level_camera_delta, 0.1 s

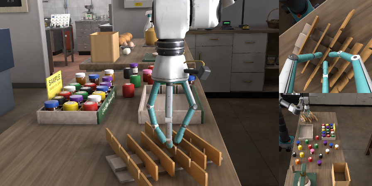R 64 304 670, 0 100 0, -93 0 -37, 23, tips 0 -18 200, 15 9 200, -15 9 200. Base. Camera 351, -1 27 96, 100 3 0

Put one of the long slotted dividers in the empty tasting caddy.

R499518500500500500489t500506500i495497500m505497500 B500500500
